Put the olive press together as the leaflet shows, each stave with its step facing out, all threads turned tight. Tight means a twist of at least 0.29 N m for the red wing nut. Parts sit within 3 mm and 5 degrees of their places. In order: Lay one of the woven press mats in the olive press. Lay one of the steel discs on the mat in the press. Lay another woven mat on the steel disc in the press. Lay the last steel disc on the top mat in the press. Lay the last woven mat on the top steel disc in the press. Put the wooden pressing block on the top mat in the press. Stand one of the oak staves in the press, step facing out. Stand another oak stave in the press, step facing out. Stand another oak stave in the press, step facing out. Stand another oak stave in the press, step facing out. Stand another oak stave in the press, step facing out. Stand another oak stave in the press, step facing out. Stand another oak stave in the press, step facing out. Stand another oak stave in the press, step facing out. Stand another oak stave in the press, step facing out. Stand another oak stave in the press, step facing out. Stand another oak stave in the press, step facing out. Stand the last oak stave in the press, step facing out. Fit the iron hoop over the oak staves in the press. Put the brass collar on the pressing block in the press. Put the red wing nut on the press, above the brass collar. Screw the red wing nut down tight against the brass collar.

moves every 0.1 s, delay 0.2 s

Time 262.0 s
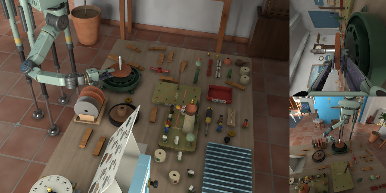C541 R453784633589506545494600497014e325796656

hold
hold
hold
R500500500500500500510
R500500500500500500506
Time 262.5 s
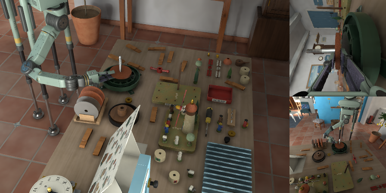C541 R453787633589507545494600497014e325798657

hold
hold
R496499498
R489499495
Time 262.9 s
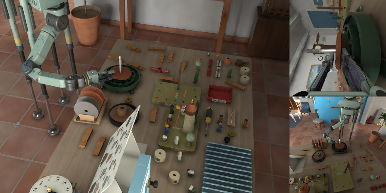C541 R453787633589507545494600497020e325798657

R483498492
R481496491
R481490490499500501500
R480479488496500502500
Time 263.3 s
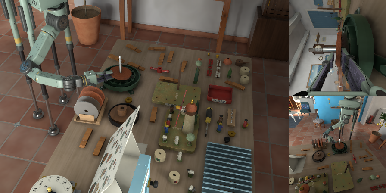C541 R449786631589507545494600497020e323797658

R481468484489498505494
R483458477478496511500
R485458469471494515500
R486466463469492516500
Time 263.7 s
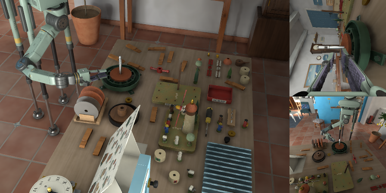C541 R440778626589513544491599489019e319789655

R486475456469490517500
R485482449468488517500
R484487447468488516500
R484488446468489515500
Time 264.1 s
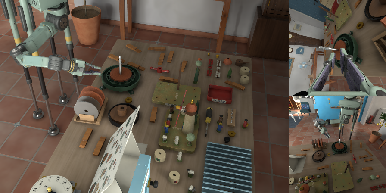C541 R434762609576552539474579445014e323758642

R483489443468489517500
R483491442468489519500
R485500447473490519500
R487510453479491518500
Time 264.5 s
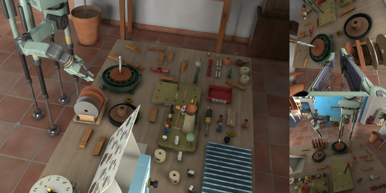C541 R428756586555582518474537411014e337736638

R491520467487494513500
R495525483493497507500
R498521494497499503500
R499511498
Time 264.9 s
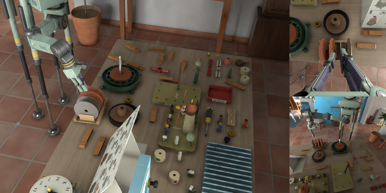C541 R423758567533594497482503402014e350727637

R500503500
hold
hold
hold
